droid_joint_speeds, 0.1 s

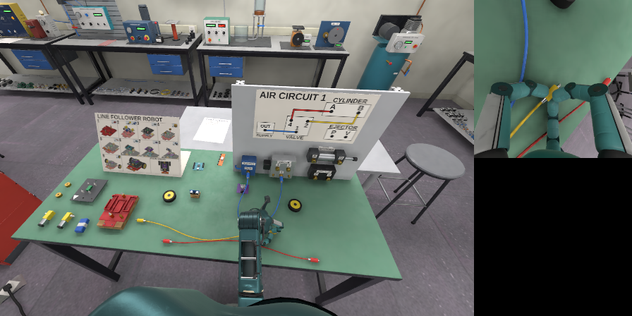R joints -39 2 106 -12 -73 140, 431 148 7, 36 -46 -81, -43 -86 29, 10, tips 0 -16 137, 7 4 131, -13 7 135. Torso joints 716. Base. Head 41 46. Camera 91 52 772, 53 45 -72, 65 -76 0

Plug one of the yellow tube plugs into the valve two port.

[0.03, 0.00, 0.21, 0.04, -0.11, -0.06, 1.00, 0.000, 0.000, 0.000, 0.000, 0.000, 0.000, 0.012, -0.011, 0.001, 0.000, 0.000, 0.000, 0.00, 0.00, 0.00]
